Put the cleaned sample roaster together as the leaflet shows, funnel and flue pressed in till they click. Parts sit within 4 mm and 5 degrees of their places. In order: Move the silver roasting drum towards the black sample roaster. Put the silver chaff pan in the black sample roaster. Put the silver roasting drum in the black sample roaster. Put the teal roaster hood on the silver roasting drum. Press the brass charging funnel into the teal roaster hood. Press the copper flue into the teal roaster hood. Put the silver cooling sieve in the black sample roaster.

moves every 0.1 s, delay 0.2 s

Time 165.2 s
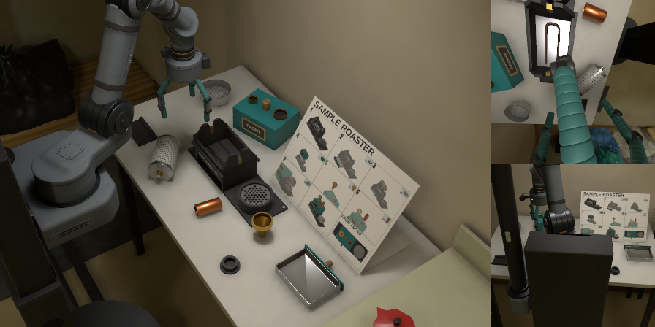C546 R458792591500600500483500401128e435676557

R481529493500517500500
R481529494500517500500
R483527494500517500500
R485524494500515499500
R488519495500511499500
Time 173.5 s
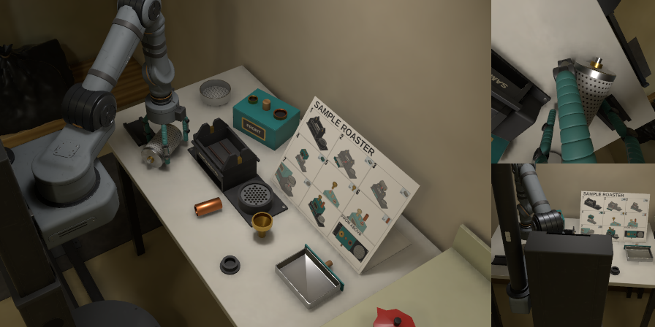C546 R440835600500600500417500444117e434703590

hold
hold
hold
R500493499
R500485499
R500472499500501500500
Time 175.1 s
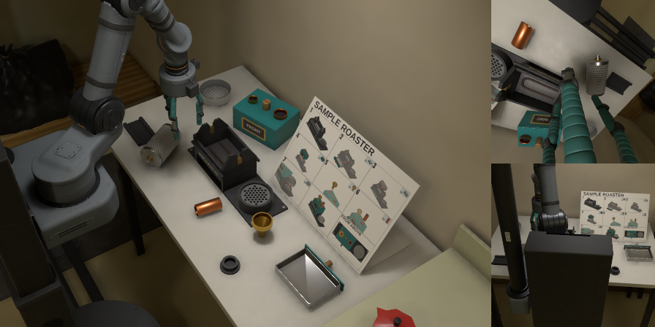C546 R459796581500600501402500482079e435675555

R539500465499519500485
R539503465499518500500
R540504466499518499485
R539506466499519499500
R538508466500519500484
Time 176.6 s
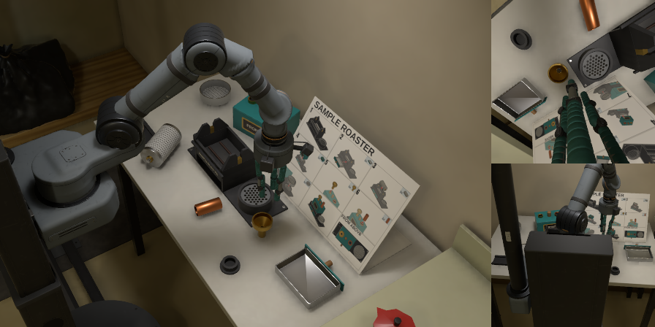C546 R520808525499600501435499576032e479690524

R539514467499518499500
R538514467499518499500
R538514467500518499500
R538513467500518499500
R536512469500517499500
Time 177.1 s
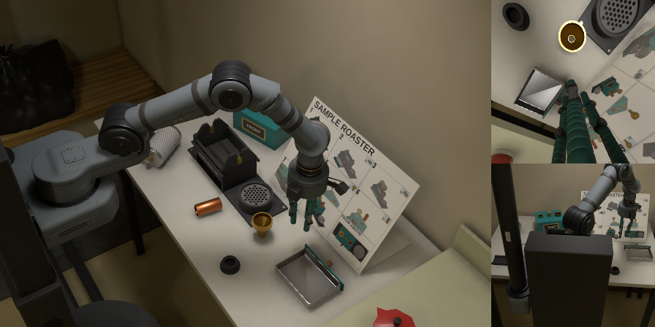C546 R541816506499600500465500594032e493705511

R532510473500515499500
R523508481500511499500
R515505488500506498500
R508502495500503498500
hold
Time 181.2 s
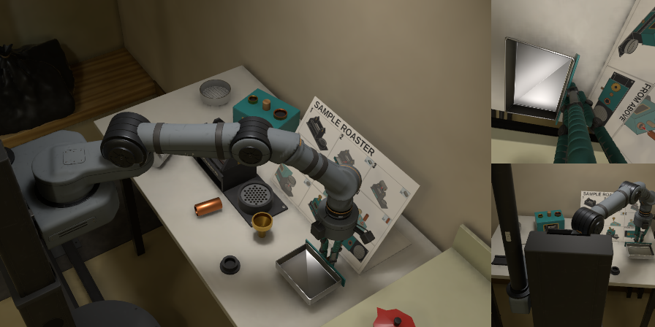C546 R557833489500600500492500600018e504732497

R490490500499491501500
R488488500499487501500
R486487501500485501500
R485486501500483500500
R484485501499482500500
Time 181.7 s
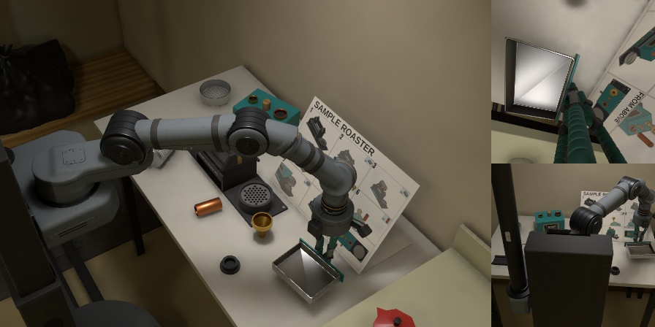C546 R553829489500600499479501598018e503725498

R484485500499482501500
R485486501500482501500
R485486500500483501500
R484485501500483501500
R484485501499482501500
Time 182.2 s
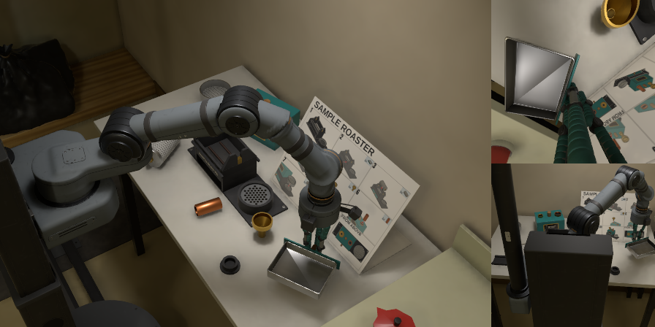C546 R544820490501600499445501583018e496709499

R485486501499482501500
R485486501500482501500
R485485500500482500500
R485485500500483500500
R485486501499483501500e491482498
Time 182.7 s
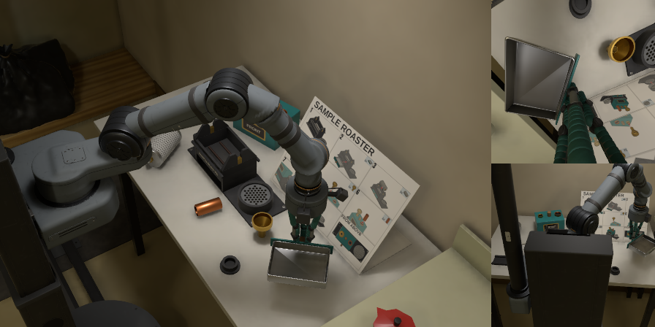C546 R536812491501600499420502559018e490699500

R485486501499482501500e490482498
R485486500500482501500e487484500
R484485501500483501500
R484485501500482500500
R485486501500482500500
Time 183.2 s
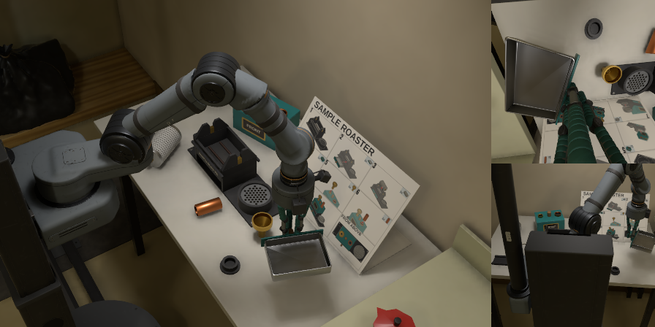C546 R527805491502600499404502529018e483689500

R487487500500484501500
R489488500499486501500
R492492501499490500500
R494495501500494500500
hold
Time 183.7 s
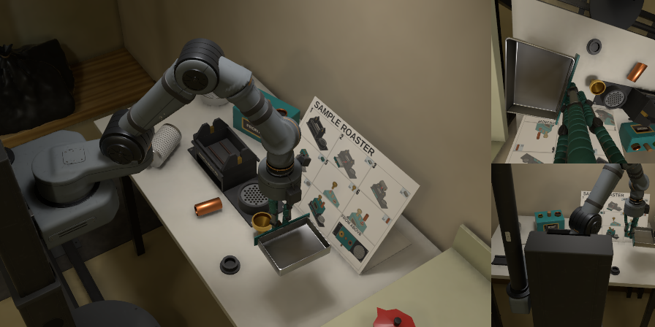C546 R521798492502600499400502501018e477683500

hold
hold
B500503500
B500511500
B500523500
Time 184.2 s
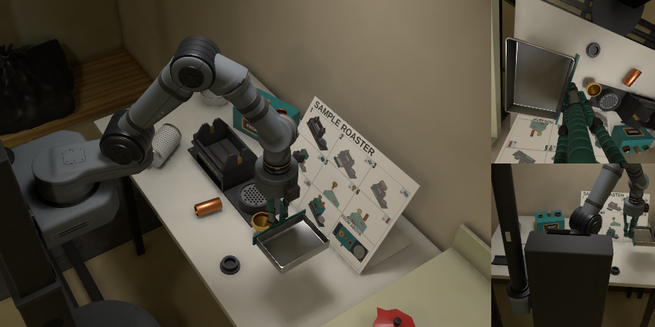C546 R519797492502600499400502495018e475682501

R498499502499499499500 B500535500
B500545500
B500553500
B501559500
B501562500
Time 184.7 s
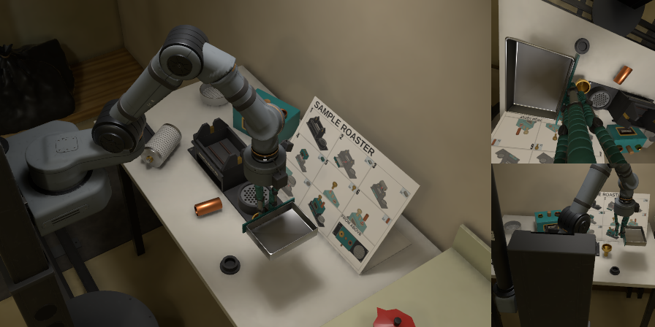C546 R511797504502600499400502494018e468682513

B500564500
B500562500
B500558501
B500552501
B500544500
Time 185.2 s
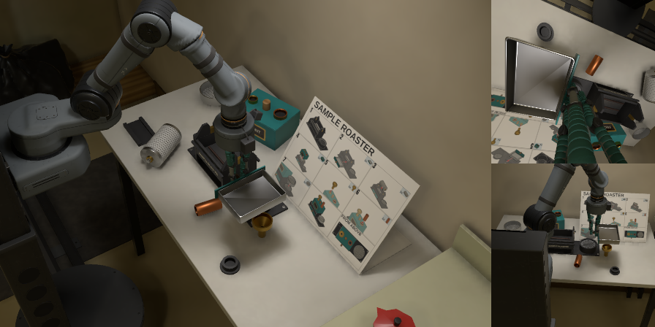C546 R493797533503600499400502494018e449682542

B500535500
B500524500
B500512500
hold
hold
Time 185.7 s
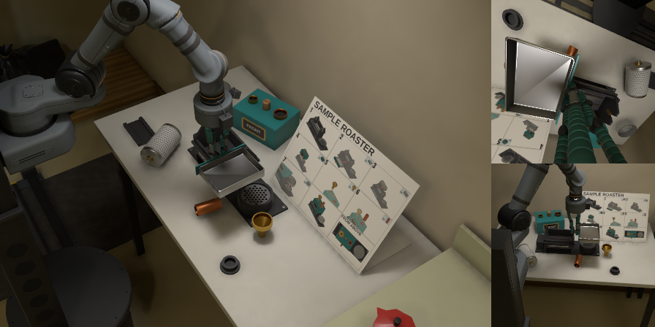C546 R480797553503600499400503494018e437682562

hold
R500499501
hold
hold
hold
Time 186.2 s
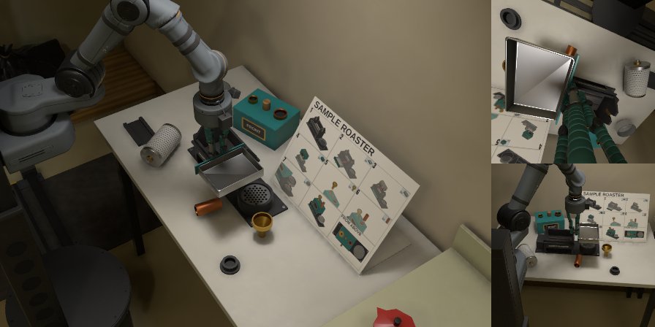C546 R481797553502600499400502494018e437682561

R496501495
R491503489
R483505480
R474506473
R467503473500497500500
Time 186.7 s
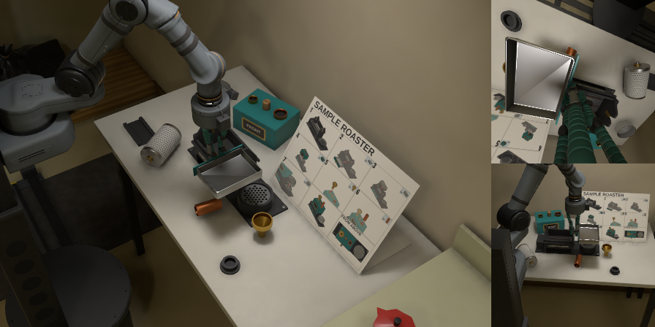C546 R478798550503600499400503494018e435681558

R466499479500493500500
R474497488499488501500
R483497495499484501500
R488498499499482501500
R488499501499482500500
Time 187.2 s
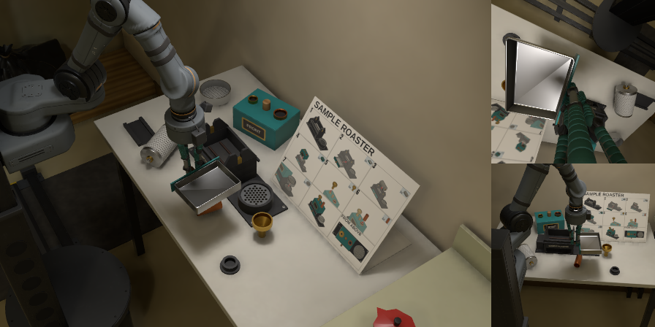C546 R462798539503600499402503480018e427677552

R488499502499482500500
R488500503500482500500
R488501504500482501500
R489502505500482500500
R489503506500482500500
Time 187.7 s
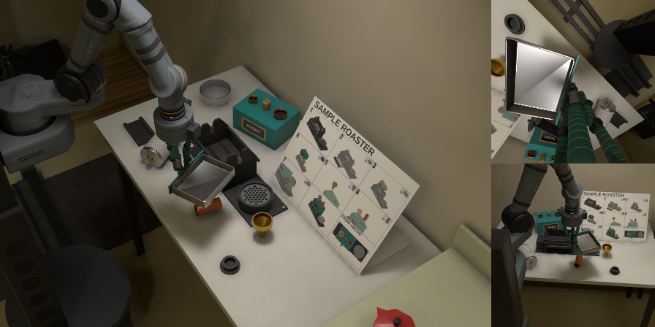C546 R455798540503600500415502448018e424674552

R489505507500482500500
R489507508500482500500
R489508509500482500500
R489510510500482500500e503504509
R490512510500482500500e504508513
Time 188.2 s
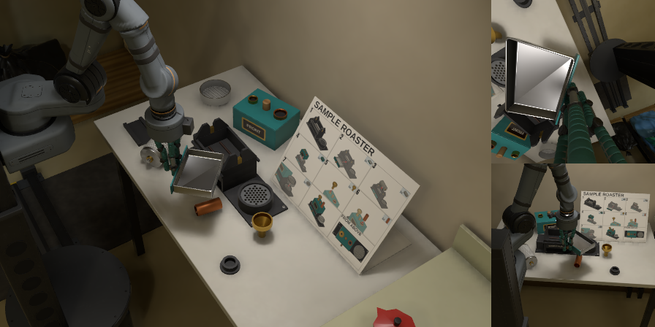C546 R449801544503600500438502421018e424674552

R490515511499482500500e506510511
R491518511499482499500e508512507
R492522511499482499500e509516507
R493525511499481500500
R493529511499481500500
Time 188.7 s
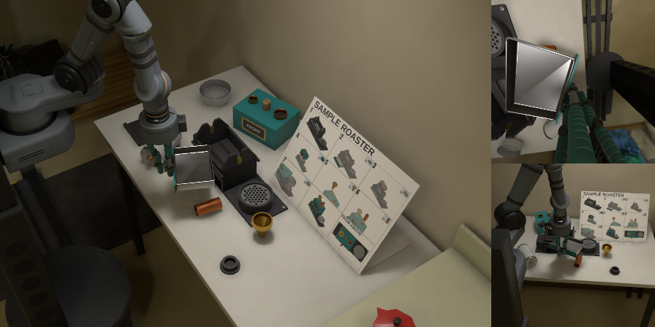C546 R445809549503600501465502406018e427679557

R493533509500482500500
R494536506500486499500
R495537504499489500500
R498528502499494500500
R500517501
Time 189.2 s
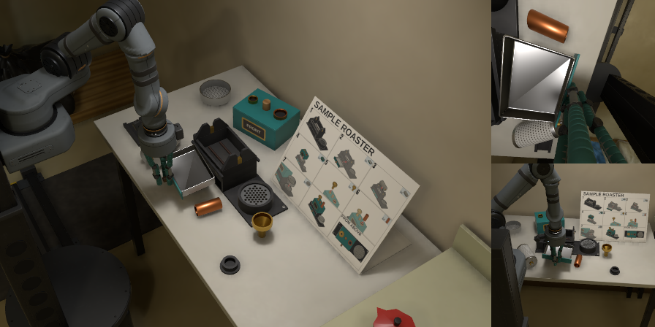C546 R441828555503600502499502400018e429699561

R500507500
R500501500500500499500
hold
hold
hold
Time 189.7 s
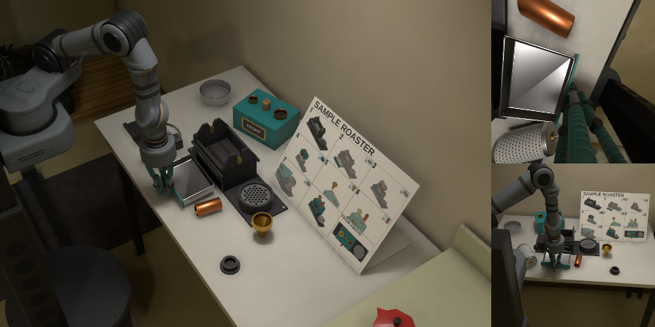C546 R441835555503600501503501400018e428704561

hold
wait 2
R501499500499499500500
R502499501
R502500501498500500500
R501500500498500500500
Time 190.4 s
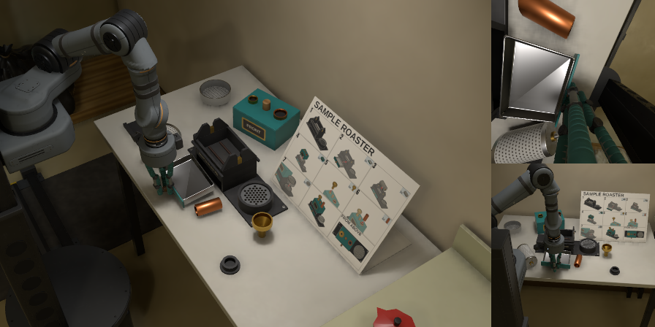C546 R441835555503600500504500400018e429703562

R502499500
R502499501499499500500
R502500501498499500500
R502500501498500500500
R501500500498500500500
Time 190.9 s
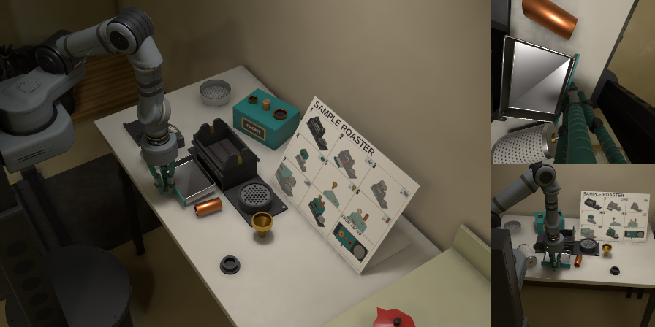C546 R442835556502600497504497400018e434703562

R501499500
R502499501499499501500
R502500501498499501500
R503500501
R503500502499500500500
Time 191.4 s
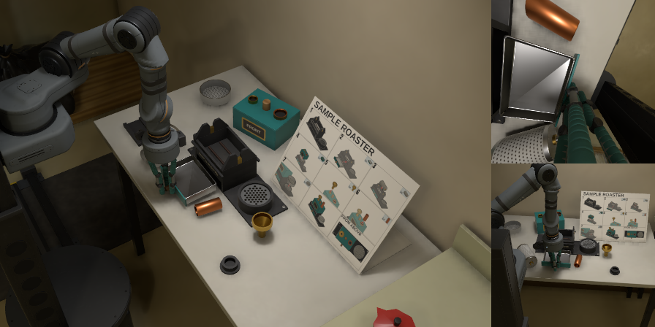C546 R443835556501600494505494400018e437703563

R503499502
R505499502
R505500503500500499500
R505500503
R504499503
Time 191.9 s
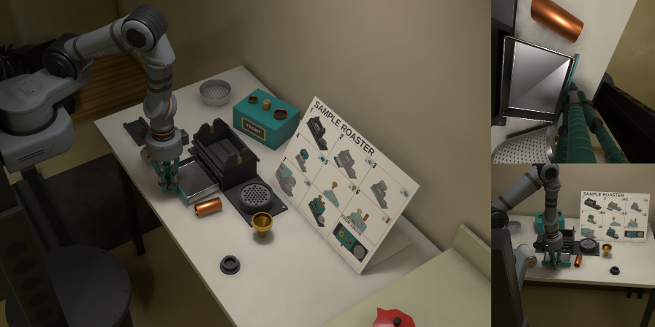C546 R444835557500600492505492401018e441703565

R503499502
R502499501
hold
hold
hold
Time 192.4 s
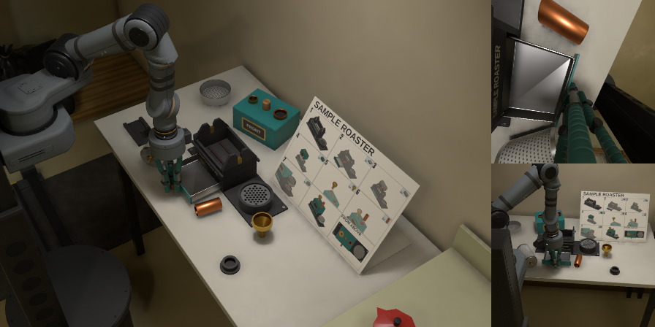C546 R446835558501600491505491401018e442703566

R504500502500500500500
R508501505
R512501507
R514500509
R515500510
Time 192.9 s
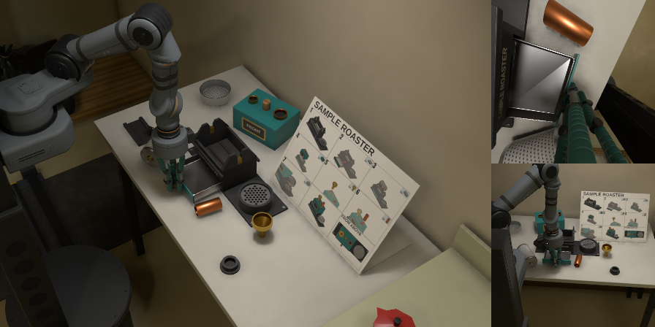C546 R449836559501600491505491401018e443703567

R516500510501500499500
R516500510501500498500
R516500510501500499509
R514499509501500498500
R512500507502500497510
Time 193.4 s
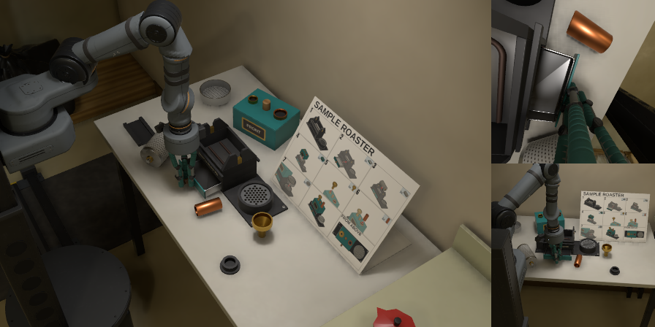C546 R457836565502600492505491400018e449704572

R510499506502500496500
R507500505502500497500
R507501504502500497500
R507501503502500497500
R505500504502500497500
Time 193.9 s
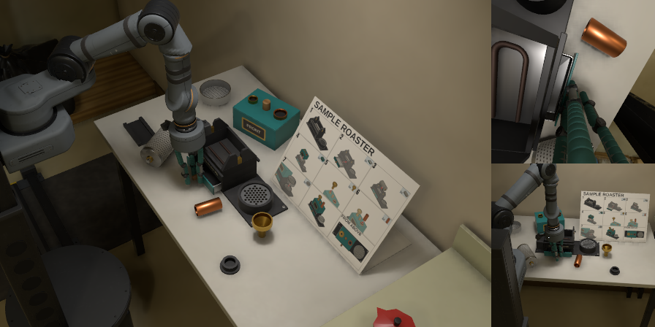C546 R463836568507600495505495400029e447705574

R505500504502500497500
R506500504501500497500
R506501503501500497500
R506501504502500498500
R505500504502500498500
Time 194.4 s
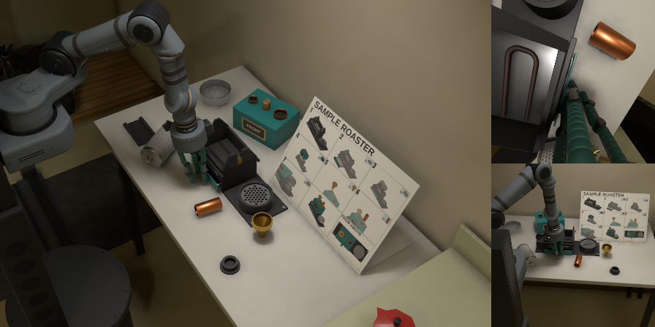C546 R466837570512599498504497400029e440707576

R505500503501500497500
R504500502501500498500
hold
hold
R498496498
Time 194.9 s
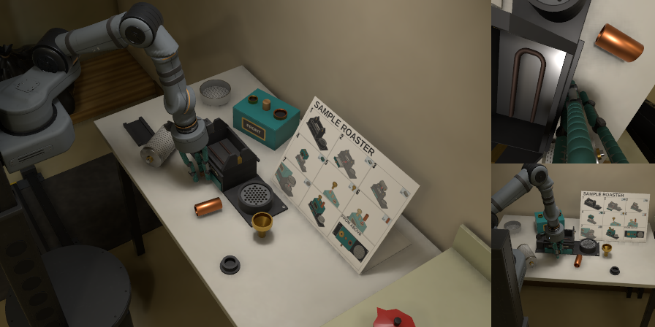C546 R467837571515599500504500400029e437708576

R493490496500499499510
R484481494500496500500
R478475493499492501532
R475476495499487502500
R472480498499483503540
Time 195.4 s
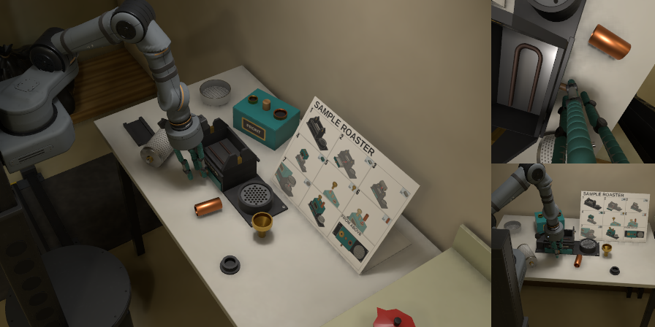C546 R462829569516599501511499401040e430701575

R470482501498481503535
R471483504498481503540
R471483507498482503539
R473484511498482503540
R476485516498481503540
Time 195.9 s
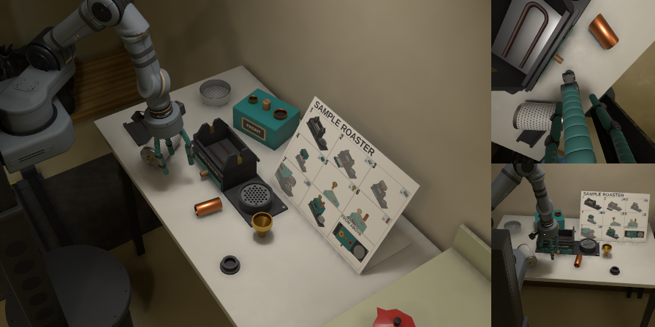C546 R446818570511599502543497410084e418690576

R479486521499481503535
R484490526499482503500
R490495530498482504500e497495523
R496501532498482503500e502502524
R501506533499482503500e506505523
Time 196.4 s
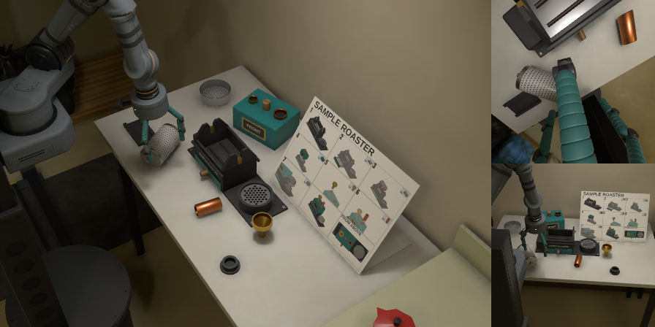C546 R437812581506600502570497428124e412683583

R504508530499483503500e508508522
R505509525499485502500e507510519
R504507518500489501500
R503504511500494501500
R502501505501497500500
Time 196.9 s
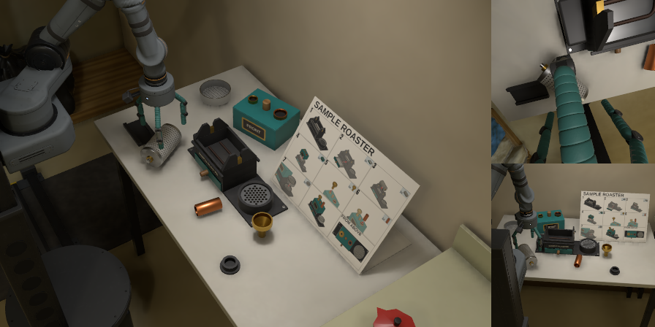C546 R438816598500600500589500455128e416687597

hold
hold
hold
R500507499499501500500
R500514498
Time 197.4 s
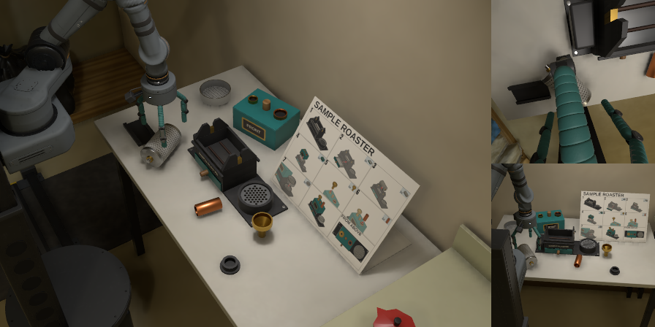C546 R439816599500600501591500458128e416688598

R500521499
R500524500
R500520500
R500514500
R499511501
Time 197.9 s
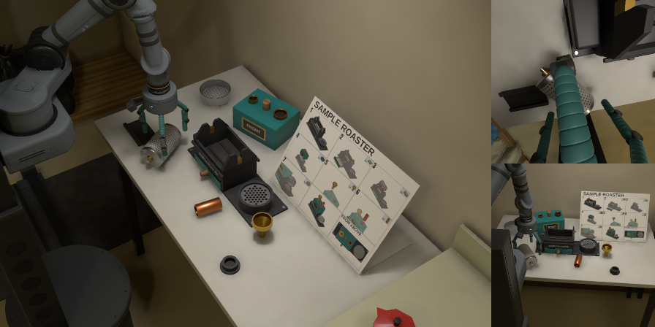C546 R439826598500600500590500457128e422694598

R499511501
R499511500
R499510500
R500509500
R500508500
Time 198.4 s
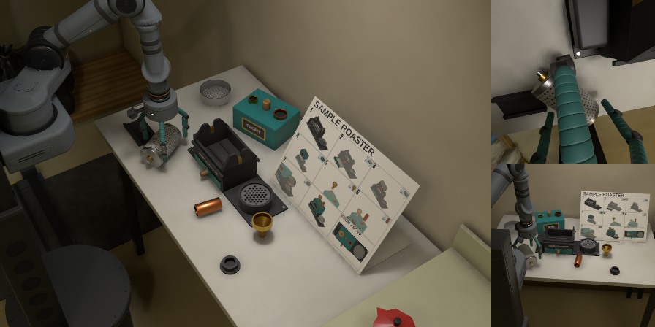C546 R438832599500600500590500457128e426700599

hold
hold
hold
hold
R500500500500500500460e491503501
R500500500500500500460
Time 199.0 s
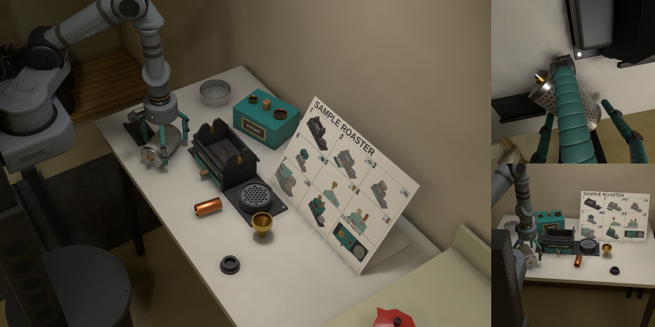C546 R438835599500600500590500457128e428703599

R499500500500500500460
R500500500500500500460
R501500500500500500460
R500500500500500500460
R500500500500500500490
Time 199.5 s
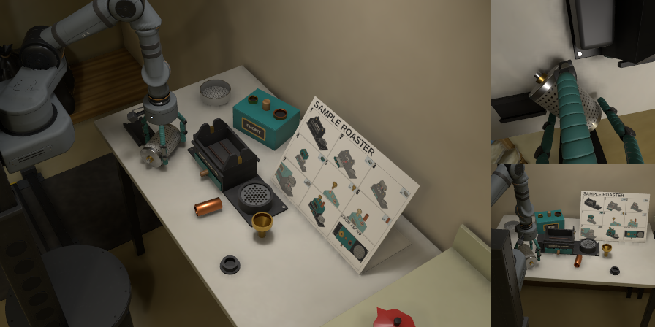C546 R438835599500600500590500457109e425703599

R500500500500500500490
R500500500500500500490
hold
hold
hold
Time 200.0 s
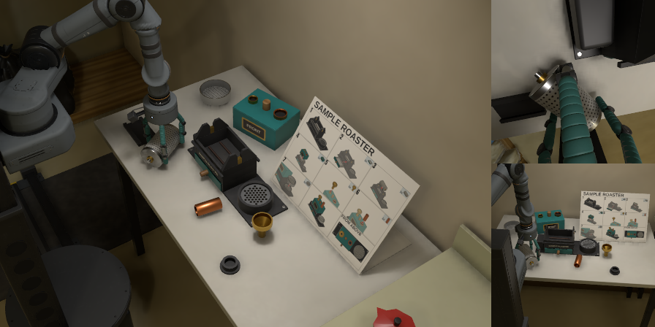C546 R438835599500600500590500457104e425703599

R500494500
R500486500500499500500
R501473500500494500500
R504462499500489500500
R509456498500486501500
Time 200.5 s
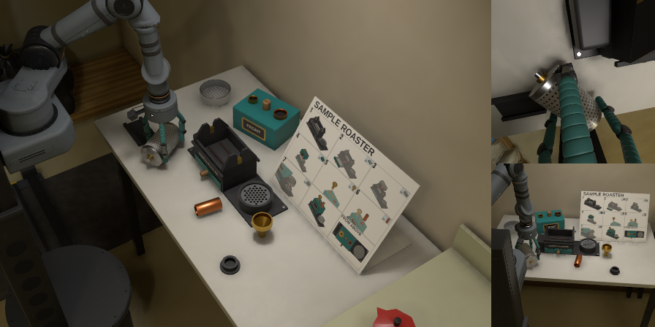C546 R438832599500600500590500457104e424701599

R514456496500483501500
R521459494500482500500
R527462493500482500500
R532466492500482500500
R536471491501482500500
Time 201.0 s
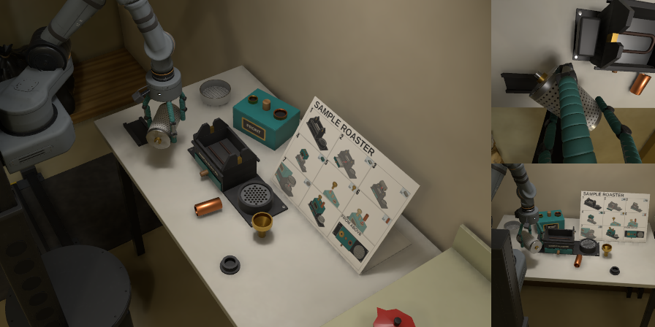C546 R444810597500600499599500484104e415685597

R539475490501482500500
R541479489500482500500
R543484489500482499500
R545489489501482499500
R544497488501482499500
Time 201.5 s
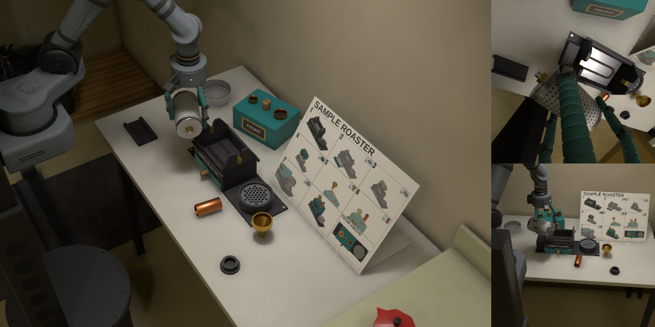C546 R464794591499600499598501519104e420682591

R542506488501483499500
R532520491500486499500
R520530495500491499500
R509527499500496499500
R503517500
